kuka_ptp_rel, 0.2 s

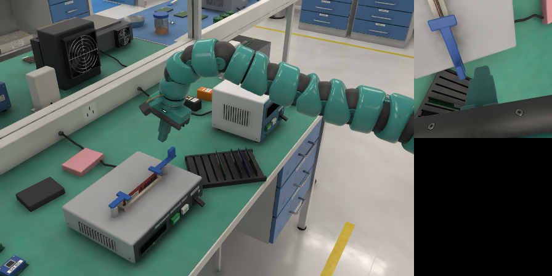R joints 53 33 -13 3 -1 -32 -71, 732 -602 176, 19 -20 -96, 68 -68 28, 0. Torso joints 647. Camera 826 358 797, -19 -82 -55, -98 22 1

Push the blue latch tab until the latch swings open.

PTP_REL {A1 -0.08, A2 -0.16, A3 0.03, A4 -0.14, A5 -0.22, A6 0.33, A7 0.00}
